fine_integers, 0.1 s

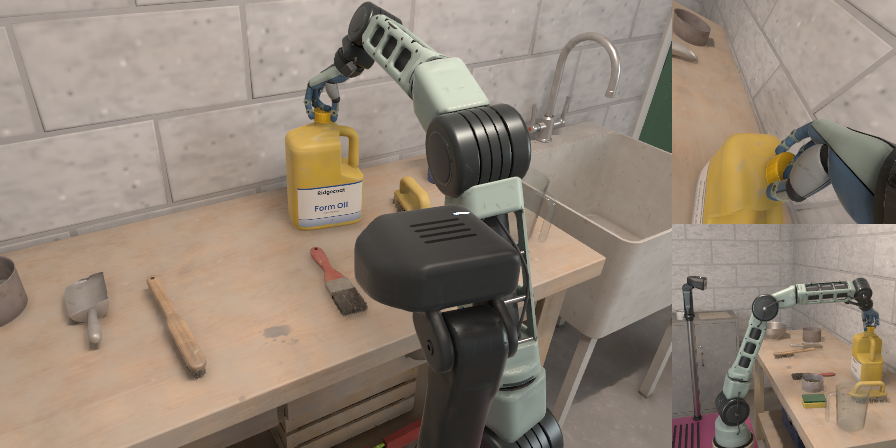R 903 -69 1145, 2 0 -100, 81 58 2, 16, tips 8 17 106, 20 61 106, 7 30 85, -14 64 102, -25 81 89. Camera -75 411 1560, 75 -39 -54, -46 -89 1
90337,-6906,114509,14297,27766,168,1616,803,1682,10570,2020,6132,10567,669,2985,8511,-1394,6403,10162,-2466,8090,8949

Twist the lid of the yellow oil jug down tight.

90566,-6544,112546,16650,26648,148,134,1058,5278,9315,1872,4749,10215,450,3611,9232,-1111,4728,9729,-2331,8092,8947
